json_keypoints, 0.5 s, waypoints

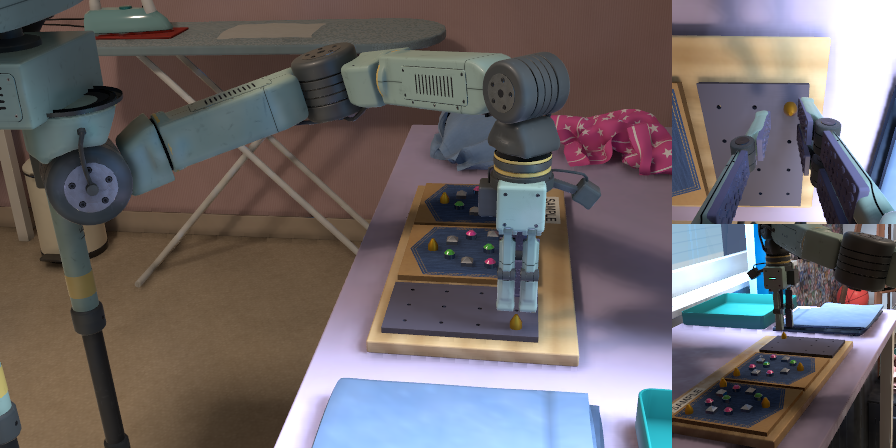R 796 -79 74, -1 0 -100, -3 -100 0, 25. Camera 761 -971 556, -18 90 -40, 98 17 -6
{"arm": {"points": [797.0, -79.7, 194.1, 797.2, -56.9, 74.2, 795.7, -101.6, 74.0]}}

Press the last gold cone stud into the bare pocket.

{"arm": {"points": [797.4, -85.8, 187.9, 797.9, -63.3, 67.9, 796.4, -108.1, 67.9]}}
